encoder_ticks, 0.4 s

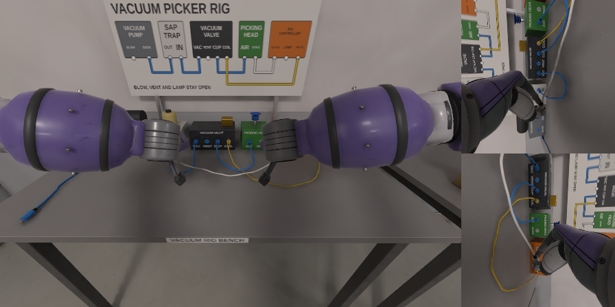R joints 149 31 -119 106 41 -74 44, 651 -164 109, 39 -66 -64, 88 47 5, 1, tips 14 36 124, 16 59 125, 7 45 63, -10 43 56. L joints 149 37 -119 108 39 -72 41, 651 201 108, 38 66 -64, -88 47 -4, 1, tips 14 -35 124, 16 -59 125, 7 -45 64, -10 -43 57. Torso joints 273. Base. Head 0 31. Camera 216 0 378, 86 0 -52, 0 -100 0
3740,2405,692,3257,2513,1201,2554,1,14,36,124,16,59,125,7,45,63,-10,43,56,3738,2473,692,3274,2490,1223,2518,1,14,-35,124,16,-59,125,7,-45,64,-10,-43,57,273,0,0,2048,2049,2401

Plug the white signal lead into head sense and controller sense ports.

3741,2404,693,3257,2513,1200,2554,0,14,42,122,17,53,123,6,45,64,-10,42,56,3738,2475,692,3276,2490,1223,2519,0,15,-41,123,17,-52,123,7,-45,64,-10,-43,56,273,44,-62,2048,2049,2401
